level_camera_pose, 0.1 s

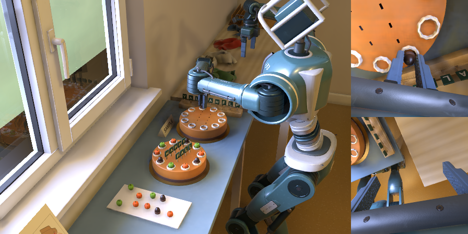R 339 766 1898, 0 100 0, 50 0 87, 110. L 120 989 1773, 0 100 1, -58 -1 81, 21. Base. Camera 1070, -1 51 86, 100 1 0
R585691724500600500550500587110 L530747693500600501442499581021 B500500500

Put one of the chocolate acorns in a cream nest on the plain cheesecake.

L530748693500600501442499581018
